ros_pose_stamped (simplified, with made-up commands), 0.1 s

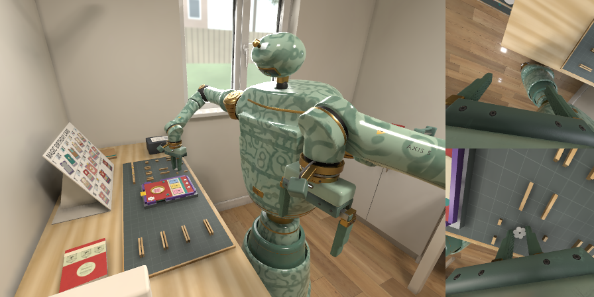R 291 -468 22, 0 0 -100, 42 -91 0, 25. L 336 319 250, -1 0 -100, -1 -100 0, 110. Base. Camera 661 496 555, -52 -76 -39, -83 56 1
right_pose: {position: {x: 0.2908, y: -0.4676, z: 0.0216}, orientation: {x: -0.976, y: -0.217, z: 0.000, w: 0.000}}
right_gripper: {position: 0.0246}
left_pose: {position: {x: 0.3356, y: 0.3193, z: 0.2500}, orientation: {x: 1.000, y: -0.004, z: -0.005, w: 0.002}}
left_gripper: {position: 0.1100}
base: {forward: 0.0000, left: 0.0000, turn_left: 0.000}

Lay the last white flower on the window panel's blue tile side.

right_pose: {position: {x: 0.2988, y: -0.4622, z: 0.0451}, orientation: {x: -0.976, y: -0.217, z: 0.000, w: 0.000}}
right_gripper: {position: 0.0222}
left_pose: {position: {x: 0.3357, y: 0.3194, z: 0.2500}, orientation: {x: 1.000, y: -0.004, z: -0.005, w: 0.002}}
base: {forward: 0.0000, left: -0.0001, turn_left: 0.000}
